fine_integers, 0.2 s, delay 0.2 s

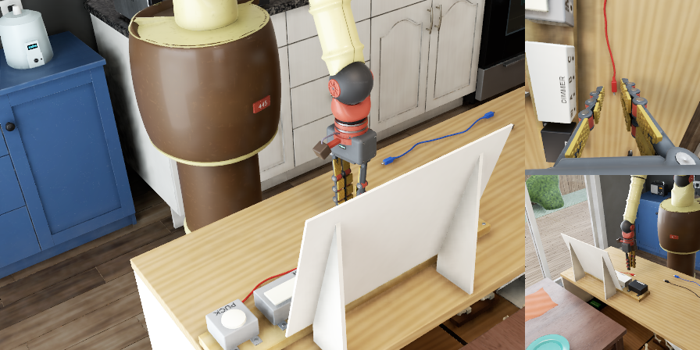R 593 -156 74, 0 0 -100, -99 11 0, 29. Base. Camera 1255 -1073 881, -60 60 -54, 74 67 -8
59304,-15570,7435,-20974,23339,-39,2875,0,0,0

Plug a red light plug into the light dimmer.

59047,-15575,3799,-20616,23671,-13,2875,5,5,1
